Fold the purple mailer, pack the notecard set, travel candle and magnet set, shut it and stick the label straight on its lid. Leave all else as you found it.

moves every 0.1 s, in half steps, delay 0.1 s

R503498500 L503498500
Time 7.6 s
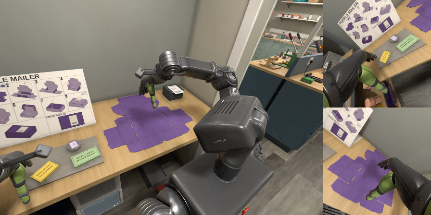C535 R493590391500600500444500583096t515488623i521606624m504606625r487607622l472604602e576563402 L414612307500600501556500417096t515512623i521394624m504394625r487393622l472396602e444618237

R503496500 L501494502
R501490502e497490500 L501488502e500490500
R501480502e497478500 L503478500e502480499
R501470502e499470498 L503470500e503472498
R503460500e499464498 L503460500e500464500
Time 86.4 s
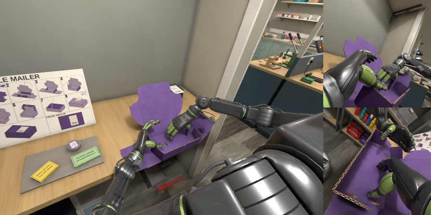C535 R536644390496600504411498454086t515495624i521596625m504596625r487597622l472598606e631598384 L510623374586508551539555426093t515507624i521400625m504400625r487399622l472399604e476603266

L485490526471500483500t501499500
L491498515472500484500
L501502503479500488500
L508504491489498496500
L512504484l500501500
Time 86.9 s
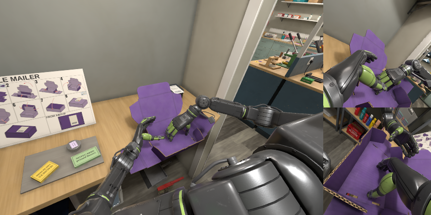C535 R536644390496600504411498454086t516495624i521596625m504596625r487597622l472598606e631598384 L507621379587507549545529416092t515507624i521400625m504400625r487399622l472399604e472597268

L514504480502500501500l499501501
L515504479500500500500
L518504478495500497500l497499500
L518506478491500495500
L514508480491500495500
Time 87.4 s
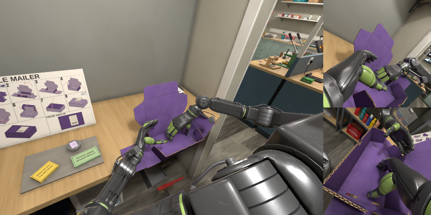C535 R536644390496600504411498454086t515495624i521596625m504596625r487597622l472598606e631598384 L510622374587508549546527415092t515507624i521400625m504400625r487399622l473399604e472596263

L513512482500500500500l497501501
L511516486509500505500
L509518489520500509500
L507518492522500513500
L505512496514500508500
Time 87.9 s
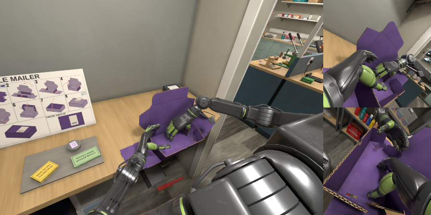C535 R536644390496600504411498454086t515495624i521596625m504596625r487597622l472598606e631598384 L513624369586508550545532417092t515507624i521400625m504400625r487399622l473400605e473598260

hold
hold
L503510502502500501500t497501500
L502512501
L502512501t496502500
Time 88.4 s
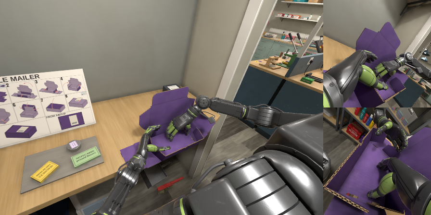C535 R536644390496600504411498454086t515495624i521596625m504596625r487597622l472598606e631598384 L513625368586508550543539419091t517506625i521400625m504400625r487399622l472400605e474599261

Lt496502499
L503510502501500498500t496501499
hold
L500506504501500498500
L500506507503498499500t498501500l496502501
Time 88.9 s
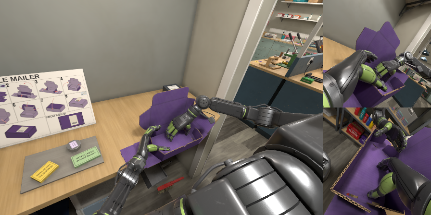C535 R536644390496600504411498454086t515495624i521596625m504596625r487597622l472598606e631598384 L513626368586508550543541419093t514508624i521400625m504400625r487399622l474399604e475600261

L499506509504498500500t499502499l495502501
L501506510503500502500t499500499
L502508508502500501500t499501498l496502501
L505510508503498499500
L505512508503498499500
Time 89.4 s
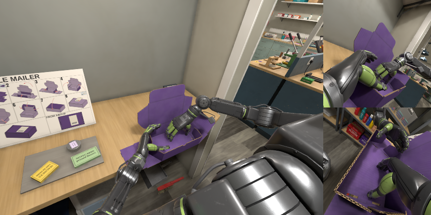C535 R536644390496600504411498454086t515495624i521596625m504596625r487597622l472598606e631598384 L513625370586509551543544421091t515505624i521400625m504400625r487399622l472401605e475601262

L505512508503498499500
L505512508504498500500t497503499
L503514507
Lt496504500
L503512502
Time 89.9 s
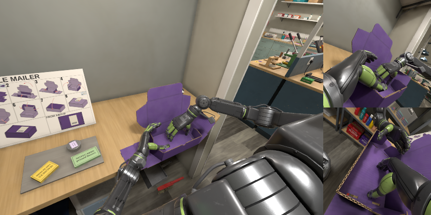C535 R536644390496600504411498454086t515495624i521596625m504596625r487597622l472598606e631598384 L513625372585509552543547423091t516506623i521400625m504400625r487399622l472402605e476603263

hold
Lt497500500l497502501
Ll497503501
Lt498499500l496504501
Lt499500499l496504501
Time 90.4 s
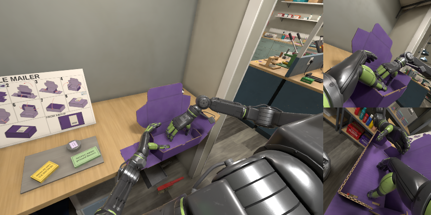C535 R536644390496600504411498454086t515495624i521596625m504596625r487597622l472598606e631598384 L513626372585509552543548423093t514508624i521400625m504400625r487399622l473402605e476603264

Lt499500499l496502501
Lt499501499
Lt499502499l496502501
Ll496504502
Lt499502500l496505502
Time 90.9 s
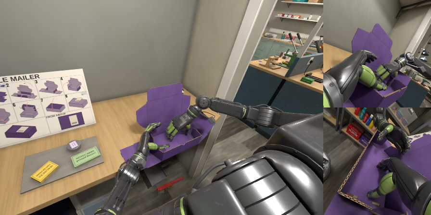C535 R536644390496600504411498454086t515495624i521596625m504596625r487597622l472598606e631598384 L513625372585509552543548423091t515505624i521400625m504400625r487399622l473404606e476603264

Ll496505502
Lt499501500l496505502
L503510502l495505502
L504512505499498497500
L508512507
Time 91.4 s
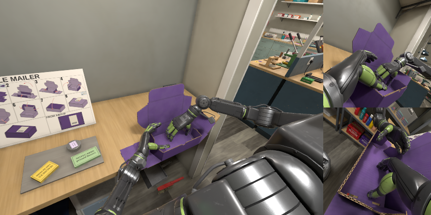C535 R536644390496600505411498454086t515495624i521596625m504596625r487597622l472598606e631598384 L513626372585508552543548423091t515506624i521400625m504400625r487399622l473410608e477603264

L511512509499496497500t499501500l496502500
L511514509l496501500
L509514508498496496500l497500500
L509514508498496496500l497500500
L510514506498496496500l497501500
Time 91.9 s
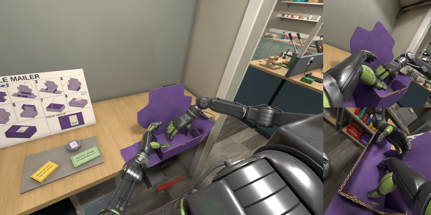C535 R536644390496600505411498454086t515495624i521596625m504596625r487597622l472598606e631598384 L515626374583508555545548425091t515506625i521400625m504400625r487399622l474410608e478605264

L510516506498496496500l498502501
L510516506498496496500l498502501
L510514503t498502499l498502501
L511514502498498496500
L511514502496498495500t497503499
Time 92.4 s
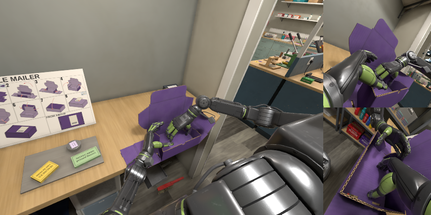C535 R536644390496600504411498454086t515495624i521596625m504596625r487597622l472598606e631598384 L517626375582509557547547425090t516504625i521400625m504400625r487399622l476410608e480607264

L511516502t497504499
L509516501498498496500t496505499
L507514500498498496500
L507514500498498496500
Lt497501499l496502501
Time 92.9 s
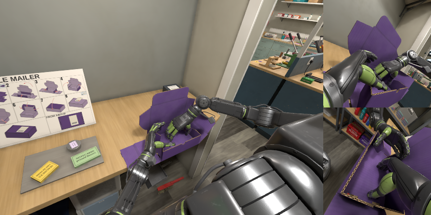C535 R536644390496600504411498454086t515495624i521596625m504596625r487597622l472598606e631598384 L519627376581509558549545425093t515508624i521400625m504400625r487399622l477409607e481608263

L506514501
hold
Ll496502501
hold
R507508500t500508501i500497500m500495500r500492500l500493503
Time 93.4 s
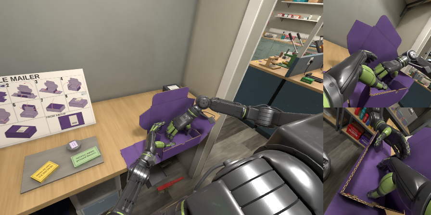C535 R536644390496600504411498454086t515495624i521596625m504596625r487597622l472598606e631598384 L519627376581509558549544425091t516505625i521400625m504400625r487399622l477409607e481608263

R511472502t500520501i500491501m500492500 Ll496503501
R511432502t501532500i500484501m500489500 Lt496504499
R511404502t502535496i500481500m500489500r500496500l501497501e508458526 L503516495l495503501
R520406502497504501500t500494499i500503499m500499500l500495501e518458525 L504518493t496503499
R524440507496506502500t499490500i500498499m500495500r500495500 L503516495
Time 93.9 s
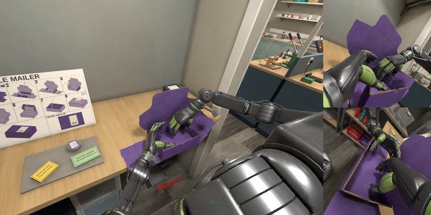C535 R538632391496600504411498454043t516525624i521581626m504586625r487589622l472591609e633593387 L519627376581509558549544425094t514508624i521400625m504400625r487399622l477409607e481608263

R515476506m500495501r500492500l500493500 Lt498501499
Ll495503502
R501500498
Ll495504502
R501498498 L501498498500500500500
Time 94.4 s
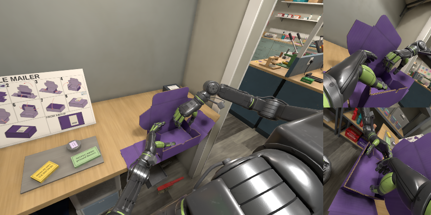C535 R541624392495600503410497457049t515515624i520579625m504579626r487580622l473582609e636590389 L519627376581509558549544425090t516505625i521400625m504400625r487399622l477409607e481608263

Lt496505498
hold
Lt499502499
Ll498500500
L504506498t499500500
R498504496503498499500 L507516497500500496500t500499500l499500500
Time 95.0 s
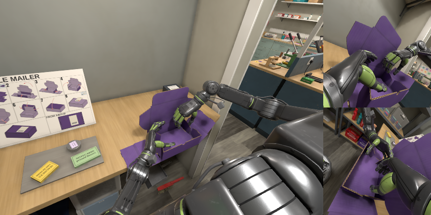C535 R541624392495600503410497457049t515515624i520579625m504579626r487580622l473582609e636590389 L519626376581510558548545425094t514509623i521400625m504400625r487399622l474412609e480608263

R492508493503496499500 L509526493501500494500t500499501
R517490503496504502500 L507530492t499499500l499500500
R552468519489518507500 L505528491498498496500l498501500
R577460531484526511500 Lt495503499l497502501
R585466534483528513500 L506524494t493506498
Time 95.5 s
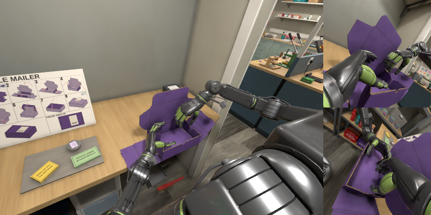C535 R545622393493600500408494461049t515515624i520579625m504579626r487580622l473582609e641590389 L519627376581508558550544425087t519501625i521400625m504400625r487399622l478409607e481609263

R583472533483528513500 Lt493507498
R579474531482528510500 Lt492506498l495504502
R572484524481528509500 Lt491507498
R563498519479528511500 Ll494504502
R561506515479528511500 Lt492506498
